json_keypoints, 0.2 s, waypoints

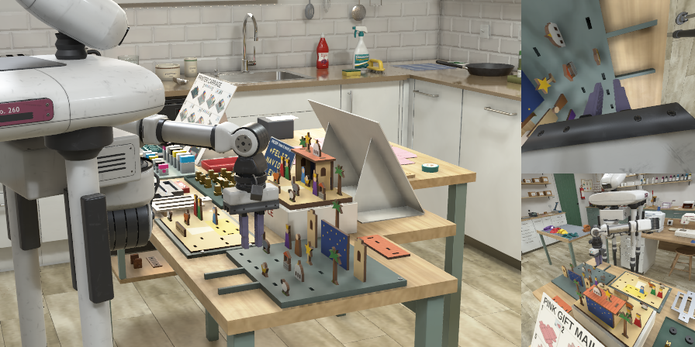R 565 39 926, 0 0 -100, -97 24 0, 20. Base. Camera -355 -1253 1483, 57 78 -25, 81 -59 -1
{"arm": {"points": [564.8, 39.0, 1045.6, 584.3, 34.1, 925.6, 545.8, 43.8, 925.6]}, "base": [0.0, 0.0, 0.000]}

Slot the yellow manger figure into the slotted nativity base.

{"arm": {"points": [565.7, -7.9, 1029.6, 584.3, -13.1, 909.5, 545.8, -3.3, 909.7]}, "base": [0.1, -0.1, 0.000]}
